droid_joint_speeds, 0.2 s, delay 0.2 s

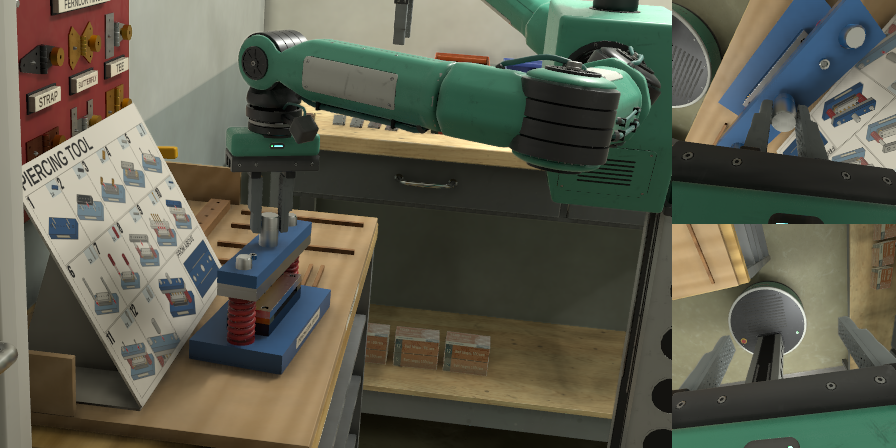R joints 120 51 -86 123 -59 101 -104, 410 -201 341, 0 0 -100, 0 -100 0, 110. L joints 117 78 -114 107 -84 92 -37, 502 488 172, 0 0 -100, 90 43 0, 25. Torso joints 613. Base. Camera 253 1670 566, 13 -94 -31, -99 -16 6

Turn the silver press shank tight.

[0.00, 0.00, 0.00, 0.00, 0.00, 0.00, 0.00, 0.00, 0.04, 0.00, -0.05, 0.01, 0.00, -0.02, -1.03, 0.81, 0.000, 0.000, 0.000, 0.00]
